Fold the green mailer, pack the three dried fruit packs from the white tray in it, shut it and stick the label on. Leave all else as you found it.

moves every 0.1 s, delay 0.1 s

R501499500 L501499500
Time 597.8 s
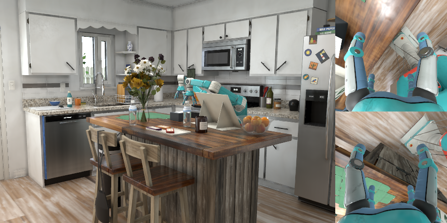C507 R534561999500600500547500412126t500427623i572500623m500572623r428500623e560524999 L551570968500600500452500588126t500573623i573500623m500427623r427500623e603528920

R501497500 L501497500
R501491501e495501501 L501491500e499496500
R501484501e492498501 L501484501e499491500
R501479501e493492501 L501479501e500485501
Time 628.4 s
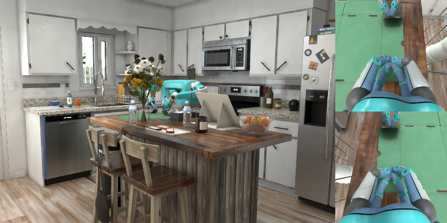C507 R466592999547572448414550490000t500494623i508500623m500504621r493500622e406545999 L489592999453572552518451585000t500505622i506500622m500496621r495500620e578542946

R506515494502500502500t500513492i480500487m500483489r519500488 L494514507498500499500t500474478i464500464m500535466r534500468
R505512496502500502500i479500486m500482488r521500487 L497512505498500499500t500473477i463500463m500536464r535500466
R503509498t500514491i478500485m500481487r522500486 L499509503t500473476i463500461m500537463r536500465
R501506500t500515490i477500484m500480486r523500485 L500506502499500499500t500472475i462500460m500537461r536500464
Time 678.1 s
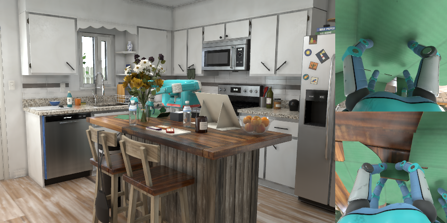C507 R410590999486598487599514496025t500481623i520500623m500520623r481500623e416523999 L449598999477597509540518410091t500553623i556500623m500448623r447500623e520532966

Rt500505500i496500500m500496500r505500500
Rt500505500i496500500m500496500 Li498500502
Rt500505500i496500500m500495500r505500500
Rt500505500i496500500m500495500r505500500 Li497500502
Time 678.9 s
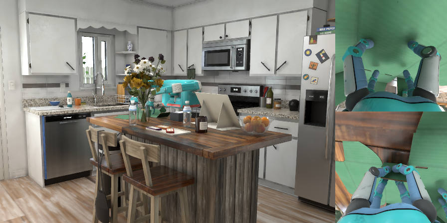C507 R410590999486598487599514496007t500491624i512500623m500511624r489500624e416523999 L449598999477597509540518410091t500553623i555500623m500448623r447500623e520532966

Ri495500500m500500499r500500499
Rt500503499i499500499m500497499r504500498 Li496500502
Rt500507497i494500496m500490496r512500495 Li495500502
Rt500511495i488500492m500484492r518500491
Rt500513493i485500490m500482489r519500489 Lt500501500
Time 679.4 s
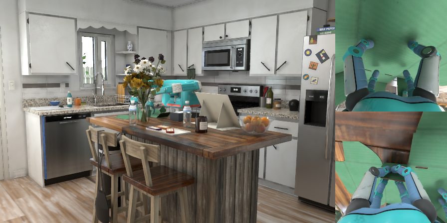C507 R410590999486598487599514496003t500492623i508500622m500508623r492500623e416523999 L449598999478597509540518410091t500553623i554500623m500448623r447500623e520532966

Rm500484490 Li494500501
hold
Ri486500492
hold
Li493500502
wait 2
Lt500501501
R501497502 Li492500502
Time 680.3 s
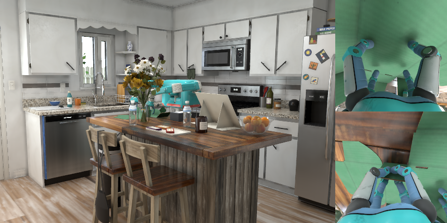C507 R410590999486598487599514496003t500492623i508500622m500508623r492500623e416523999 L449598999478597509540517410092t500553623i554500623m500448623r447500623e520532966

R503496503
R505495504
R506494506
R509493508e498490506 Li491500502
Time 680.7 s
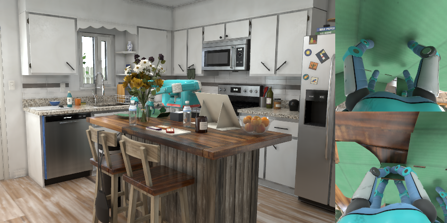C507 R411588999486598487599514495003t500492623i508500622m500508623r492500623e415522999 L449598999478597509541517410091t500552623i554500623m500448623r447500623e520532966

R512493510
R513494511
R514495511 Lt500502500i489500501
R514496510 Lt500503500
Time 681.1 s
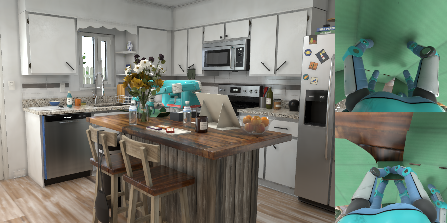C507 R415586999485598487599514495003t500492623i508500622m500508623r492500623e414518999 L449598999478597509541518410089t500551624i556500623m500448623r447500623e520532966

R515499511 Lt500504500i487500501
R515502511
R515504511 Lt500505500i486500501
R515507511m499485491r516500491 Li485500501
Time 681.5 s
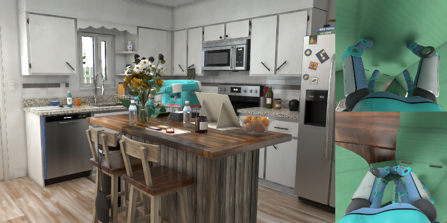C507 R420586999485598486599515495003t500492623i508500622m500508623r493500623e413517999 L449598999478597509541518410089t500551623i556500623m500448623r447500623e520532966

R514510511 Lt500506500
R513513510 Li485500501
R512516509
R510518508 Lt500507500
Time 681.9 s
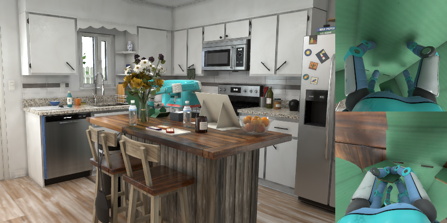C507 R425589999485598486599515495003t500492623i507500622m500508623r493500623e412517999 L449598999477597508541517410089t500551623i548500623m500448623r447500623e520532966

R508518507
R504515503 Lt500507499i495500501
Lt500508499i497500501
Rm499484490r515499491 Li498500501
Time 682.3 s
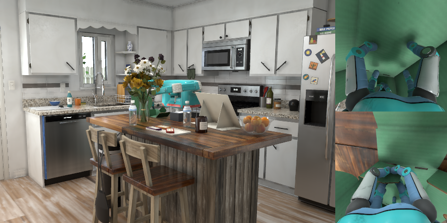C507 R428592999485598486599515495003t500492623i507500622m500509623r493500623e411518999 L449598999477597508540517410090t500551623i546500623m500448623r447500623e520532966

Li500500501
R499507499 L500508496t500511500i504500501m500497500r497500500
L502494495503500502500t500512499i506500501
L504477494505501504500t500513499i508500501
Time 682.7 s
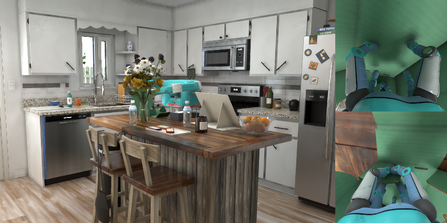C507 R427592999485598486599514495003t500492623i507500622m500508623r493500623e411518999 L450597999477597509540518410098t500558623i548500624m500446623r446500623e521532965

L504461496507501505500t500503500i507500500e517481486
L507455497508500504500t500495501i505500499e518480486
L513456496514495502500t500493501
L520462493520490500500
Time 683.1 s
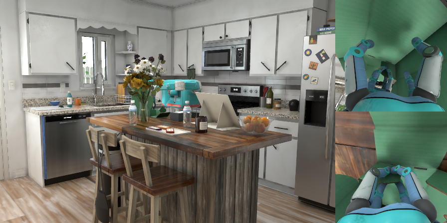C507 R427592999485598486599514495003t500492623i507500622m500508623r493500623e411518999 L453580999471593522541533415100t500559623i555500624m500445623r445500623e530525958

Ri486500491m499484490r515499492 L525470492524485498500t500497500
Rm499484490 L527478493527483497500
Rm499484490 L528482493528482497500
Rm499484490 L528484492527482496500
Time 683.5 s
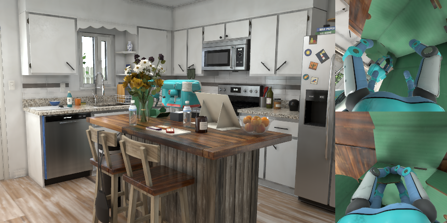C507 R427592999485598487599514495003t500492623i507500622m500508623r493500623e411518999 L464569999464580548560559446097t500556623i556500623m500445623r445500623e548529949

Rm499484490 L528485493527482496500
Rm499484490 L528485493528482497500
Rm499484490 L528485493528483497500
Rm499484490 L528488494527484498500e550502498
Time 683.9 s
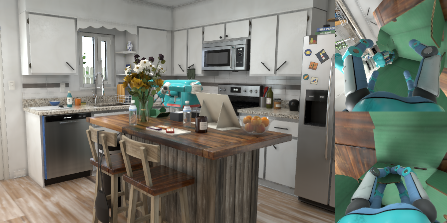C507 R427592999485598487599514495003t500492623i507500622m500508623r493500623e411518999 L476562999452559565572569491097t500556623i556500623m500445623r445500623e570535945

Rm499484490r514499492 L524498497527486502500e549505501
Rm499484490 L519510500527489507500e541529506
Rm498484490 L511520502521494512500
Rm498484490 L503526503514499514500
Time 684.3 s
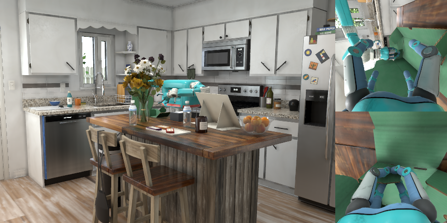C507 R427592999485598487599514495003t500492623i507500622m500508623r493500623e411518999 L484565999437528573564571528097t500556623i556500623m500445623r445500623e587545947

Rm498484490 L497524502509501512500
Rm498484490 L495518499506500508500
Rm498484490 L496510499503500504500
Rm498484490
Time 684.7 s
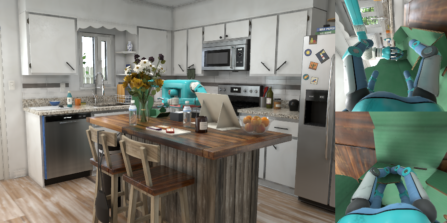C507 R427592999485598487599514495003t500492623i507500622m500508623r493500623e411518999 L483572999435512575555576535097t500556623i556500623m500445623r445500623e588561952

Rm498484490
Rm498484490
Rm498484490
Rm498484490
Rm498484490
Rm498484490 L500500499
Rm498484490
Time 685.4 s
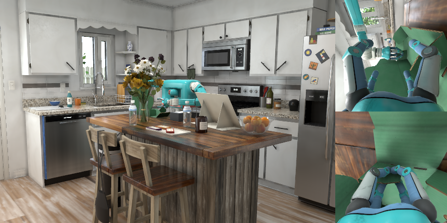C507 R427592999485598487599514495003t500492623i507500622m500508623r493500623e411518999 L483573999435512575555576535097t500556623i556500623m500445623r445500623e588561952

Rm498484490
Rm498484490
Rm498484490
Rt499512493m498484490 L499499500
Rt499512493m498484490 L498500501500498500500
Rt499512493m498484490 L495499498
Rt499512493m498484490r513499493 L491496493
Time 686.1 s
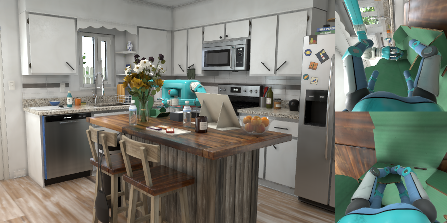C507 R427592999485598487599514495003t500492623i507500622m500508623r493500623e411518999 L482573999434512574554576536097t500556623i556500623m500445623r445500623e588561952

Rt499512493m498484490 L487494490499500501500
Rt499512493m498484490 L487495489498500502500
Rt499512493m498483490 L487497489498500503500
Rt499512493m498483490 L487499488497499503500
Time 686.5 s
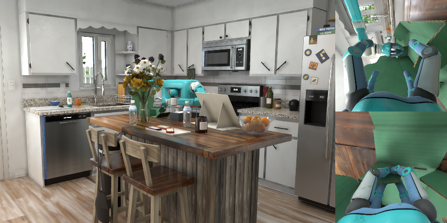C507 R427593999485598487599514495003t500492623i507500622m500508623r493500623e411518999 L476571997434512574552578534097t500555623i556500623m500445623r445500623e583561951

Rt499512493m498483490 L487501489497499503500
Rt499512493m498483490 L487503489497500503500
Rt499512493m498483490 L487505489498500503500t500502500
Rt499512493m498483489 L488506489
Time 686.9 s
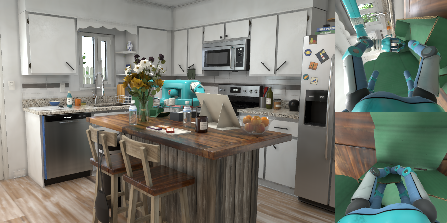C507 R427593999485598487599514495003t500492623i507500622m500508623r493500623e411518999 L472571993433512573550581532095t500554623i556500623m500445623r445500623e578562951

Rt499512493m498483489 L491507492500500500500
Rt499512493m498483489 L495506496501500498500t500504500
Rt499512493m498483489 L498504498503500496500
Rt499512493m498483489 L498504498504500495500
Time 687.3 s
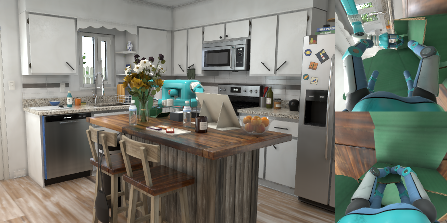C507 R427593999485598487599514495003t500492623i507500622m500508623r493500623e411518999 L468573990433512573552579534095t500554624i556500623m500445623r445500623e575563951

Rt499512493m498483489 L498505498505500495500t500505499
Rt499512493m498483489r513499493 L498505499506500494500t500505499
Rt499512493m498483489r513499493 L499504499504500495500
Rt499512493m498483489r513499493 Lt500506499
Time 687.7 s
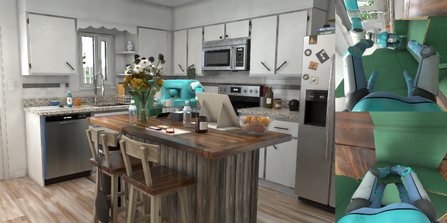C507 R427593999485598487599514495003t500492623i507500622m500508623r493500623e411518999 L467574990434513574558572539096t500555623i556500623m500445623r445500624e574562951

Rt499512493m498483489r513499493
Rt499512493m498483489r513499493
Rt499512493m498483489r513499493 Lr498500499
Rt500506497i493500496m499491495r507500497 Lt500505499
Rt500499500i499500500m500499500r501500500
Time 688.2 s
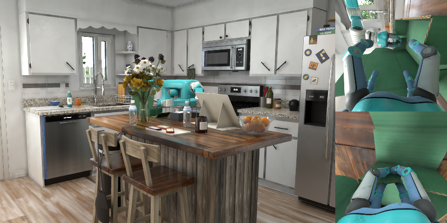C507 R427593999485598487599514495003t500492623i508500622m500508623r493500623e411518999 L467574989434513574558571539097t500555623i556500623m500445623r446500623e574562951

Rt500498500i501500500m500501500r499500500
Rt500497500i503500500m500503500r497500500 Lr497500500
Rt500497499i504500499m500504499r496500499
Rt500492500i509500500m500508500r491500500 Lr497500500
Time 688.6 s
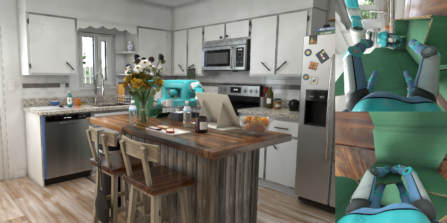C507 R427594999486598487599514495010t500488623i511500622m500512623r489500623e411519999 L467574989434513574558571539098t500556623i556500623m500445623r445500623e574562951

Rt500482499i519500500m500518499r481500499
Rt500482500i517500501m500518500r482500500 Lt500504499r497500499
Rt500488500m500513500r487500500
Rt500496501m500506501 Lr497500499
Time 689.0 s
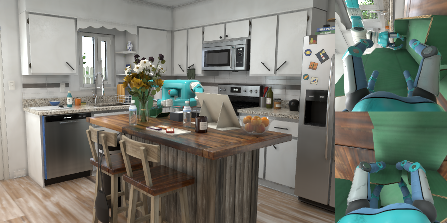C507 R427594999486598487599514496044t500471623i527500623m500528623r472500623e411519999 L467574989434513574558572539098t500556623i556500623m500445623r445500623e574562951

hold
Lt500503499
hold
Lr496500500
R501491501
R502478502 L501504501501500500500t500503500
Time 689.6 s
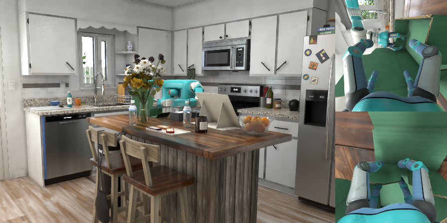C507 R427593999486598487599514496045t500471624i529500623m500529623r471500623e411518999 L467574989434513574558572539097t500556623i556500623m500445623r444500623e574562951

R502467503
R501462504 Lr497500499
R496465512499500497500
R488473524497500491500
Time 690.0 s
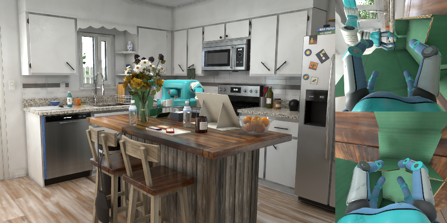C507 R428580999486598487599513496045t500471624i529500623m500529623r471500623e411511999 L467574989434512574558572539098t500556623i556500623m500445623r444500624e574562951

R479482535496501487500
R474489541496501484500
R474494541496500483500 Lr496500499
R474498540495500483500
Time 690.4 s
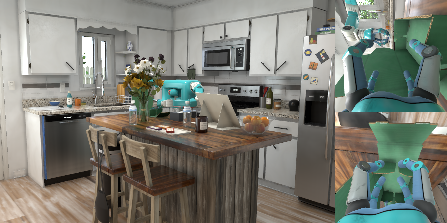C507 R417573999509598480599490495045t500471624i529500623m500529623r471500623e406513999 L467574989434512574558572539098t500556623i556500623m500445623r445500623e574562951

R479509531494500486500
R489524517493500490500 Lt500502500
R497526505495500494500 Lr496500499
R500513501498500497500
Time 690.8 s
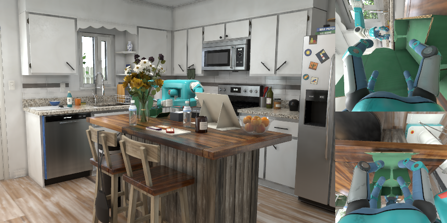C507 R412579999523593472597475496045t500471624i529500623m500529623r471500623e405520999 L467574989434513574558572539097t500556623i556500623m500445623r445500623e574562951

R500502500
Lr495500499
hold
hold
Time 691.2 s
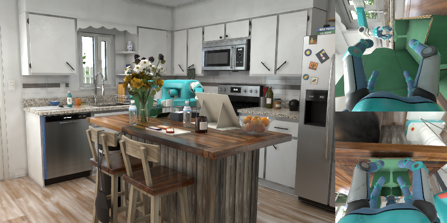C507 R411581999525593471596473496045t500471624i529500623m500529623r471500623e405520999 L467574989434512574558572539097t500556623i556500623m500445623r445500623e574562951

R498501502497500497500
R495503505492500493500
R493505509488500490500
R492506509487500489500
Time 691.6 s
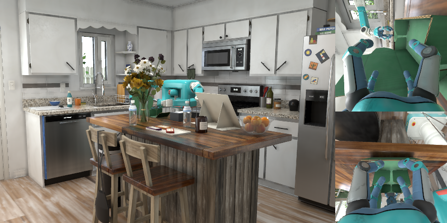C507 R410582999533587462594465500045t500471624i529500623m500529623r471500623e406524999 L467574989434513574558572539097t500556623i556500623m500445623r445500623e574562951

R492506509487499489500
R492505508488499489500 Lr494500500
R495503506491500492500
R498501503
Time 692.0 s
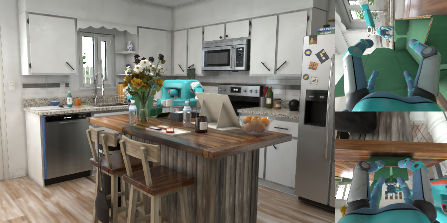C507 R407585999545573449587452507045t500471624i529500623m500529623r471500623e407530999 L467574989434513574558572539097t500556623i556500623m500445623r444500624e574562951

Lr495500499
hold
Lr496500498
Rt500502499m500498499 Lt500502499r496500498
R503504496t500506499i496500500m500494499r504500500 Lr496500498
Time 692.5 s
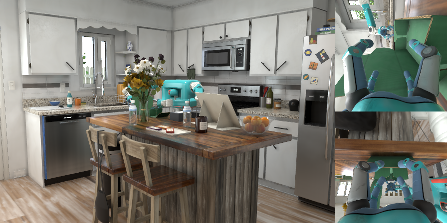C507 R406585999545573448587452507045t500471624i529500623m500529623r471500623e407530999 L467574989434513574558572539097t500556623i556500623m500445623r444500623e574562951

R508511491t500506500m500494500
R510516488i496500500r504500500 Lt500502500
R510515489t500504500i496500500m500496500r505500500
R507510493t500505500i496500500m500495500
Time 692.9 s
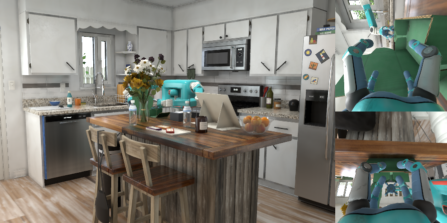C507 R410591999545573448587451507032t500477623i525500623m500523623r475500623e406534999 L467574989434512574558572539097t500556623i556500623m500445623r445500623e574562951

Rt500505500i496500500m500495500r504500500
Rt500505500i496500500m500495500r505500500
Rt500505500i496500500m500495500
Rt500505500i496500500m500495500r505500500 Lr495500500
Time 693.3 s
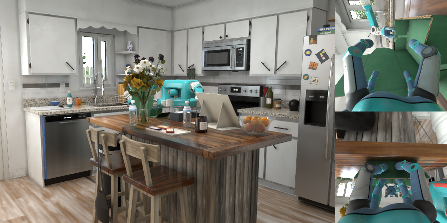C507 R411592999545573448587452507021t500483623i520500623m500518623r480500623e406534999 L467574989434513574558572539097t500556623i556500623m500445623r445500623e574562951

R500499499t500505500i495500500m500495500r505500500
Rt500505500i495500500m500495500r505500500
Rt500505500i495500500m500494500r505500500 Lr495500499
Rt500505500i495500500m500494500r505500500
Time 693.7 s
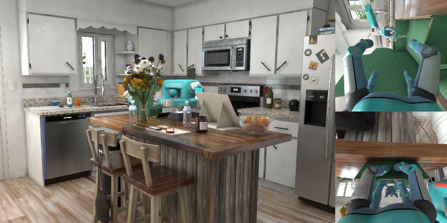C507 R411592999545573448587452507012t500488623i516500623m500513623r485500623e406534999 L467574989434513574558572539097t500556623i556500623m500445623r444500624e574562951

Rt500506500i495500500m500494500r505500500
Rt500500499i495500500r505500500
Ri495500500m500499499r505500500
R501496499501500501500i495500500r506500500
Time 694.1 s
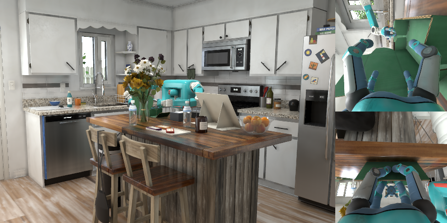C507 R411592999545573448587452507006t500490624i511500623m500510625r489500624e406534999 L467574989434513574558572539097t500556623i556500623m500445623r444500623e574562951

R502491498502500502500t500503499i498500499m500495498r502500499
R504485496504500504500t500517491i479500486m500476485r521500486
R506482494506500506500t500528480i465500468m500462467r535500467e497481491
R507480491509500507500t500532471i460500455m500458453r540500454e498477486
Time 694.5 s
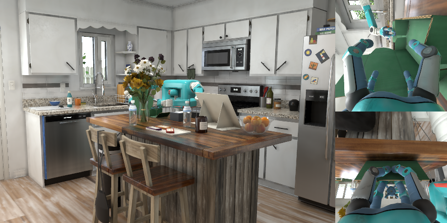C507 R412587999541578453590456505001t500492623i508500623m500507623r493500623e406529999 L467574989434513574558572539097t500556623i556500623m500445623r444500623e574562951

R509480489511500509500t500531472m500459454r539500456 Lt500502500r496500499
R510481487513500511500t500530473
R511481486514500513500t500529474i461500457
R512483485514501513500
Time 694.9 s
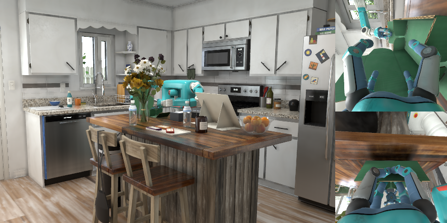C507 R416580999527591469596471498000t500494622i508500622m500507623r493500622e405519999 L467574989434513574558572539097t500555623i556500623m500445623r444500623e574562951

R513485484514501513500
R514486483514500513500
R514487483514500513500 Lt500503499
R514488482514501513500
